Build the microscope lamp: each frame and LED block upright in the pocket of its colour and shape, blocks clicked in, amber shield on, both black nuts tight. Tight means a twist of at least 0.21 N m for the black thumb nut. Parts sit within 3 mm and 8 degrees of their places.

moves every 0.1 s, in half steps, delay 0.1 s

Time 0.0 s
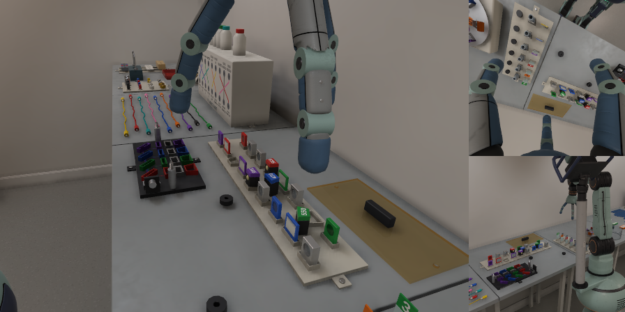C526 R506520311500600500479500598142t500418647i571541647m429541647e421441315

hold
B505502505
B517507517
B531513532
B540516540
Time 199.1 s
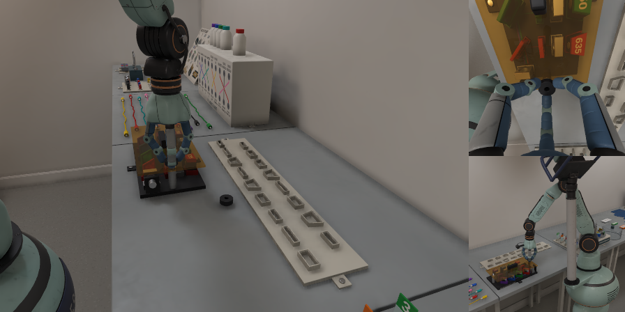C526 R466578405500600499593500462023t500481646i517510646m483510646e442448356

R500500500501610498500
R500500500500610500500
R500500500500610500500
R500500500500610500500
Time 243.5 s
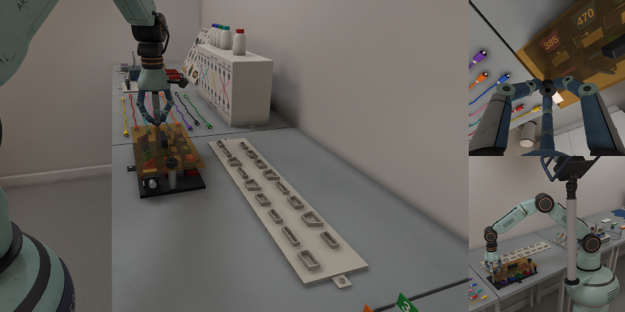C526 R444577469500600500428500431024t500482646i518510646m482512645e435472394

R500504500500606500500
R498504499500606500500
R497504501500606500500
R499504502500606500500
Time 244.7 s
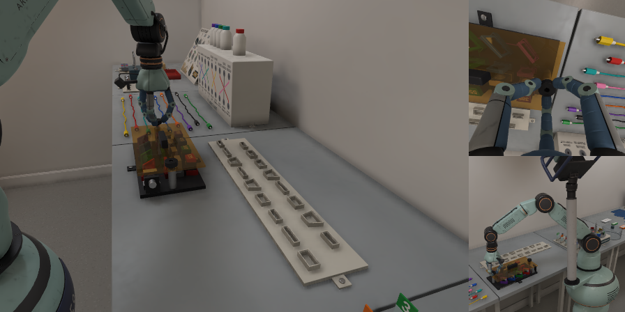C526 R443578469500600500512500599024t500481646i517509646m482510645e434472394

R501504503500606500500i483493492
R501504503501606498500
R501504503501606498500
R501504503500606500500
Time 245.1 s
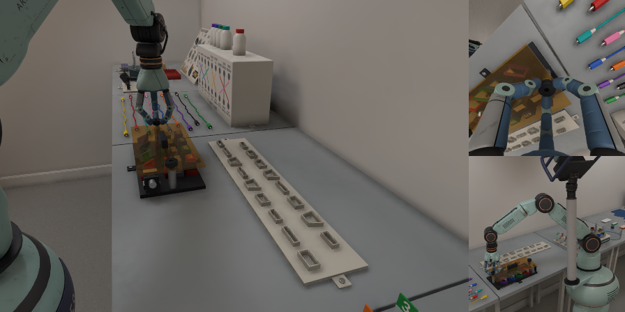C526 R443578469500600500578500562024t500481646i517510646m481510645e434472394

R503504504500608500500
R504504502500606500500m516491492
R502504501500606500500
R502504501500606500500
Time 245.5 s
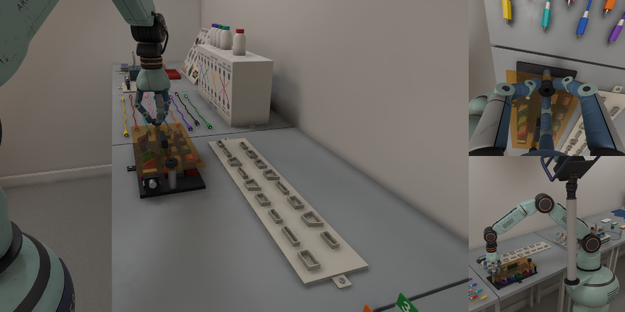C526 R443578469500600500599500488024t500481646i516510645m481510645e434472395

R502504501500606500500
R502504501500606500500
R502504501500606500500
R502504501498606499500
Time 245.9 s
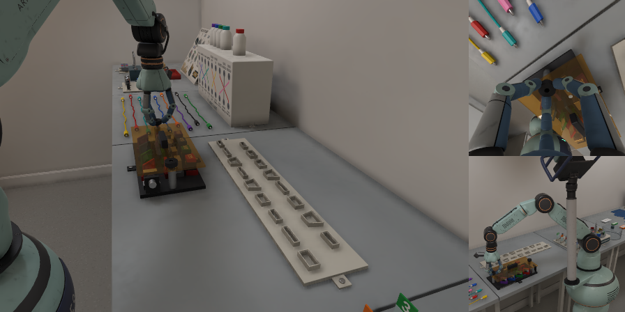C526 R443578469499600500562501421024t500482646i516510646m481510645e435472395

R502504501498600499500
R500504500501562498500i484491492
R500504500501522498500
hold
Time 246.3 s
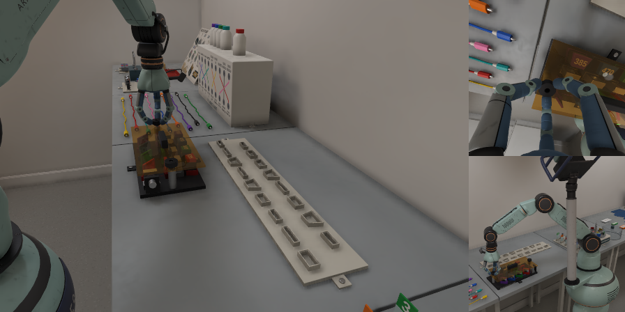C526 R444578469500600500510500400024t500482646i517510646m481510645e435472395

hold
R500500500
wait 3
R500504500t500511495i486492493m513491493
R500504500500496500500t500505498i494497497m506496497
R500504500499488502500t500499500i501500500m499500500
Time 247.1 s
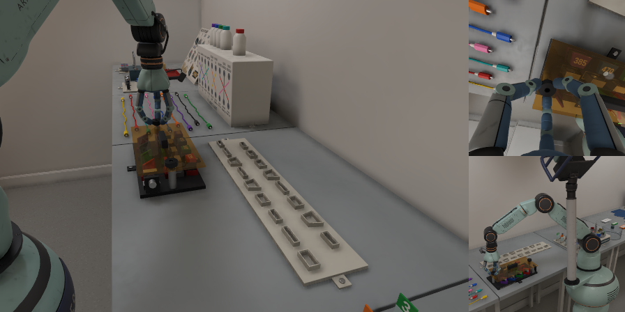C526 R444578469500600500509500400024t500482646i517510646m481511645e434472394

R500504500499474502500t500497500i502501500m498501500
R500504500500438500500t500497500i503501500m497502500
R498502499500402500500i502501500
R498500499500386500500t500499500
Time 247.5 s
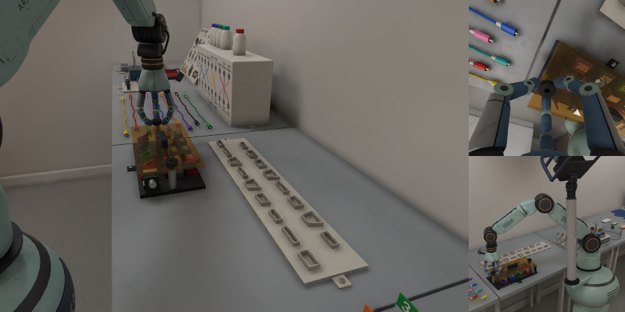C526 R444578469500600500534500406029t500479646i519511646m478511646e435472395

R500500500500382500500t500497500i501501500m501500500
R500500500500382500500i501501500
R500500500500382500500
R500498500499382502500m500500501
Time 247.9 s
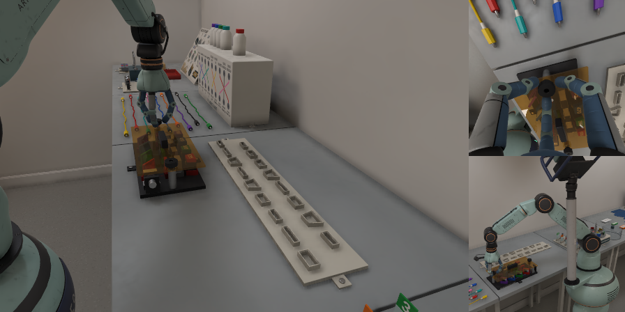C526 R443578469500600500594500465033t500476646i521512646m478512646e434472395

R500500500499380502500t500499500i501500500
R502500501500382500500
R500500500500382500500
R500500500500382500500
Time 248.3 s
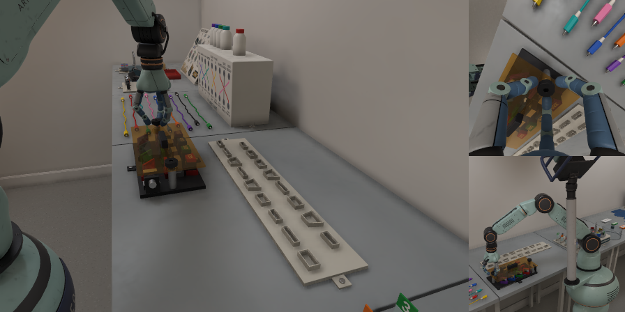C526 R443578469500600500591500542034t500475646i521512646m478512646e435472395

R500500500500382500500
R500500500499382502500
R500500500499380502500
R500500500500382500500
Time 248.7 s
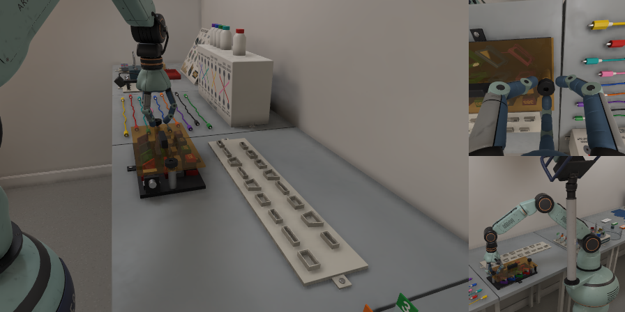C526 R443578469500600500514500599034t500475646i522512646m478512647e435472395

R500498500500384500500
R500498500500380500500
R500500500500380500500
R500500500500382500500
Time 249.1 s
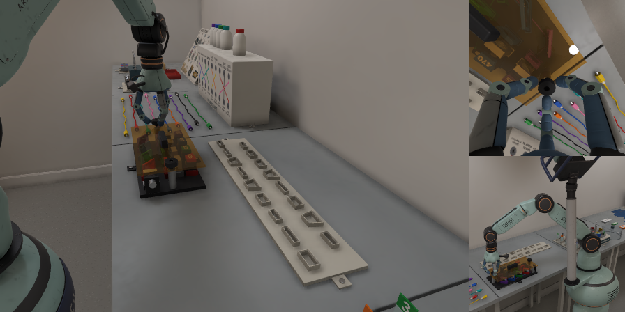C526 R443578469500600500431500573034t500475646i522512646m478512647e435472395

R500500500500382500500
R500500500500382500500
R500500500500380500500
R500500500500382500500
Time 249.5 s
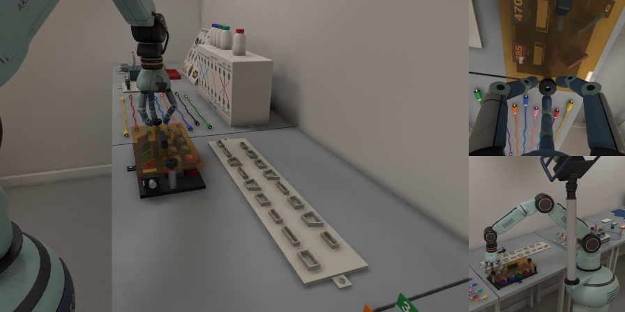C526 R443578469500600500400500493034t500475646i522512646m478512647e435472394

R500500500500382500500
R500500500500382500500
R500500500500388500500
R500500500500430500500
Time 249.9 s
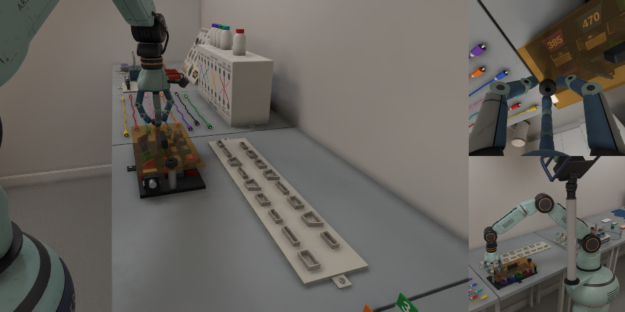C526 R443578469500600500443500418034t500475646i522512646m478512647e434472395

R500500500500474500500
hold
hold
R500500500500502500500t500504500i496498500m504498500
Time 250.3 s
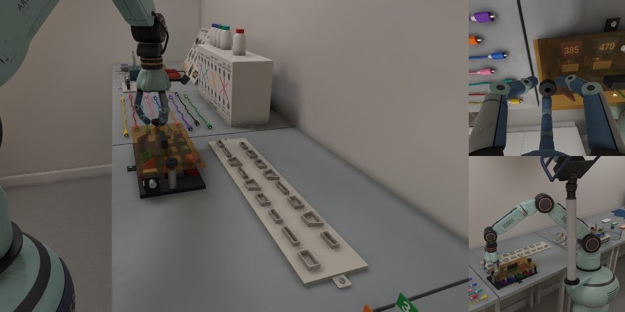C526 R443578469500600500471500404034t500475646i522512646m478512647e434472395

R500500500500504500500
R500500500500510500500m504498500
R500500500500522500500t500504500i501500500m501500500
R500500500500556500500i501501500
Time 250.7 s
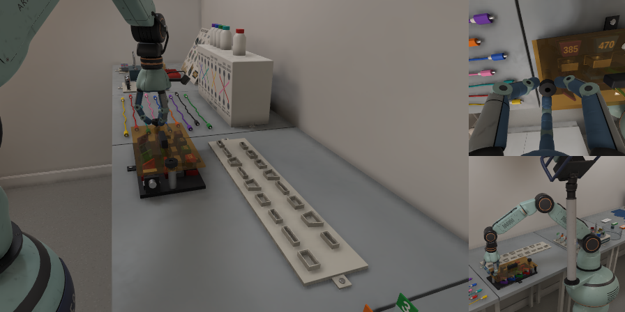C526 R443578469500600500469500405029t500478646i520511646m480511647e434472395

R500500500500590500500t500504501
R500500500500608500500t500501499i495498498m505496498
R501500498500612500500t500507496i488494495m512493494
R501500498500610500500t500512493i482490491m517490491
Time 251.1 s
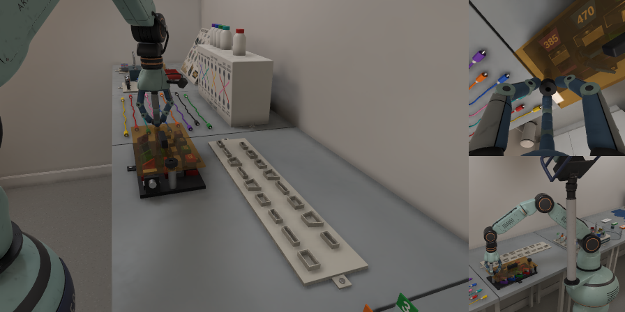C526 R443578469500600500421500439028t500480647i521512647m481511647e434472394

R500500500500610500500t500513494i482490491m517490491
R500500500500612500500m517491491
R498498499500612500500
R498498499500610500500m516492492
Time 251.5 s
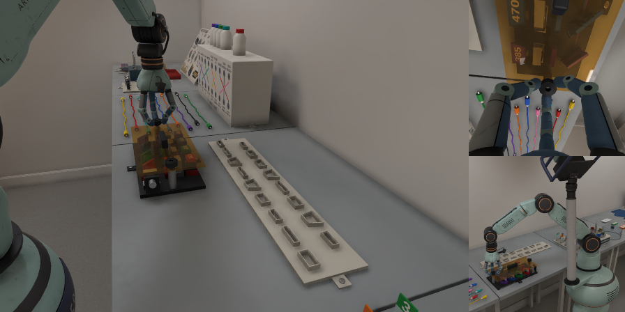C526 R444578469500600500400500508024t500481646i520510646m483509646e435472394

R500498500500610500500
R499498502500610500500
R499500502500610500500
R499500502500608500500
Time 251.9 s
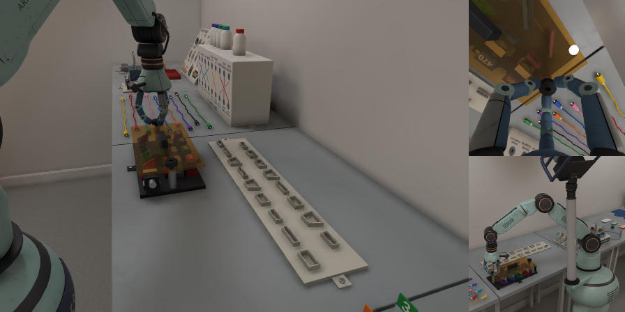C526 R444578469500600500448500585024t500481646i520509646m483509646e435472394

R499498502500610500500
R498498504500612500500
R498500504500612500500
R498500504501610498500
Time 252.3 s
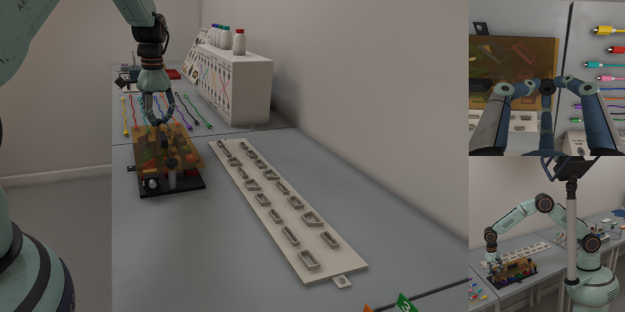C526 R444578469500600499527501596024t500480646i519509646m483509646e435472395

R500498504501610498500
R500498504501612498500
R501500503500610500500
R501500503502610501500
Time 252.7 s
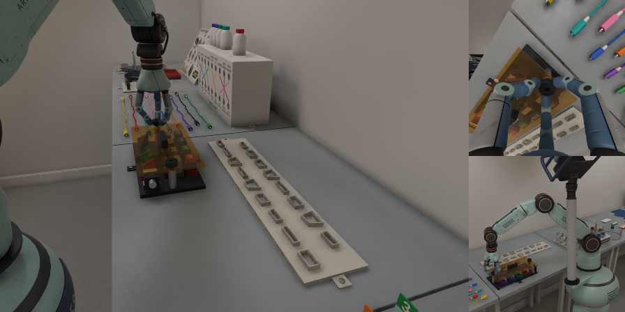C526 R443578469500600499589500545024t500480646i519509646m482508646e434472395

R503498504503612499500
R503498504501610498500
R503500504501610498500i484492492m517494491
R503500504500610500500
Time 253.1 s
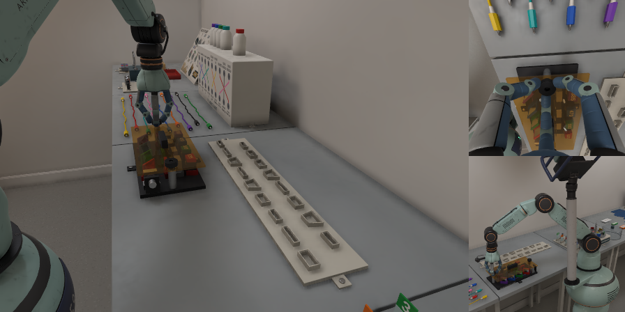C526 R443578469500600500597500474024t500480646i518509646m482508646e435472394

R503498504500610500500
R504500502501610498500
R504500502501604498500
R502498501500564500500i485490492m518493491
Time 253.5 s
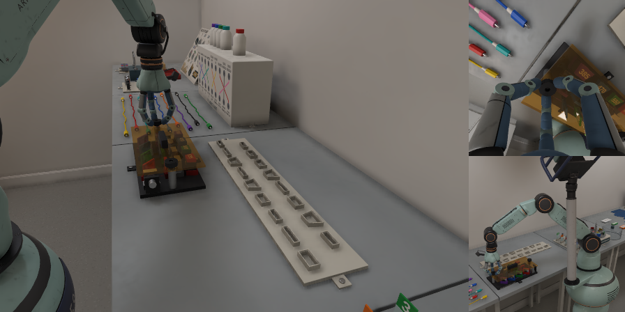C526 R443578469500600500536500407024t500481646i518510646m482509646e434472395

R503498499500522500500
hold
hold
Rt500509496i488493494m513494494
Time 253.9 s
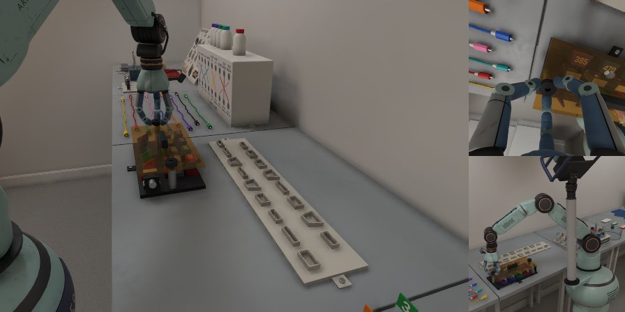C526 R443578469500600500508500400024t500481646i519509646m483510646e434472394

R504500500500496500500t500503498i496498498m505498498
R503500499500486500500t500499500i501501500m499501500
R503498499500472500500t500497500i503501500m497502500
R502500501500436500500t500497500i503501500
R502500501500400500500
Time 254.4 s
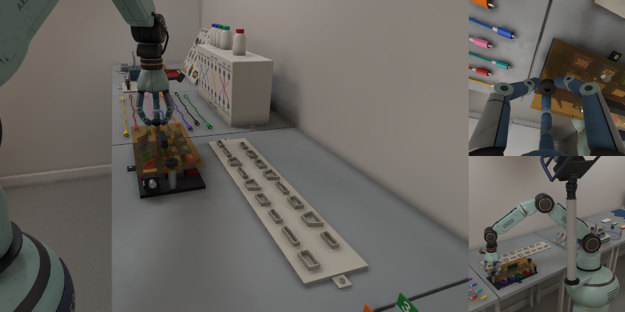C526 R443578469500600500518500402028t500479646i520511646m480510647e435472394

R500500500500386500500i501500500
R500500500500382500500
R500500500500380500500t500499500
R500500500500382500500t500498500i500501500m499501500
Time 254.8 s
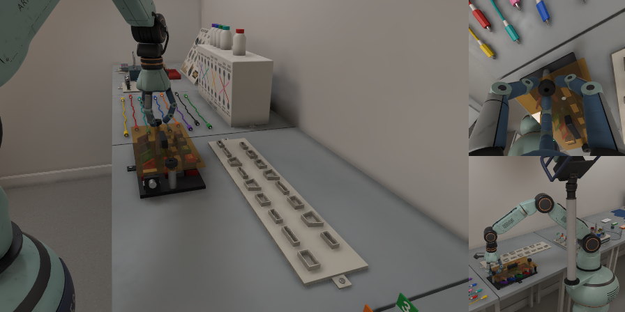C526 R443578469500600500584500446032t500477646i522511646m479512646e435472395

R500500500500384500500
R500500500500382500500
R500500500499382502500
R500500500499382502500
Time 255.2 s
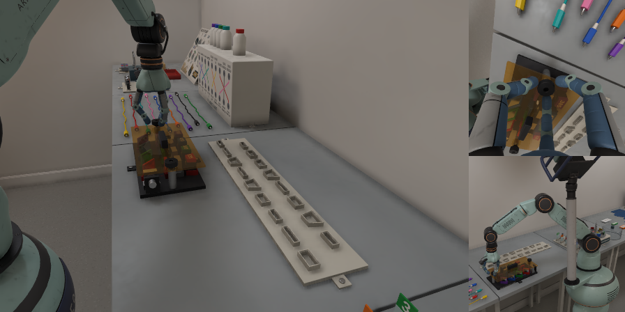C526 R443578469500600500595500531034t500475646i522512646m478512646e434472394

R500500500500380500500
R500500500500382500500
R500500500500382500500i500501500
R500500500500382500500
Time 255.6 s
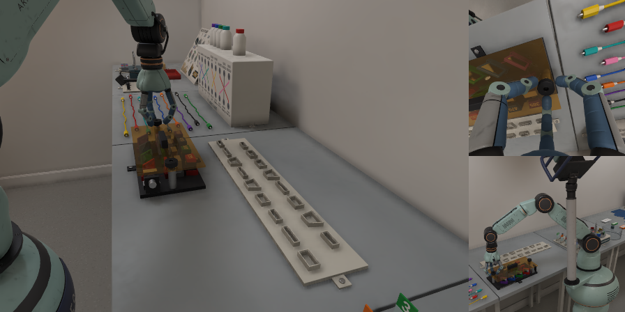C526 R443578469500600500535500594034t500475646i522512646m478512646e434472395

R500500500500380500500
R500500500500382500500
R500500500500382500500
R500500500500382500500
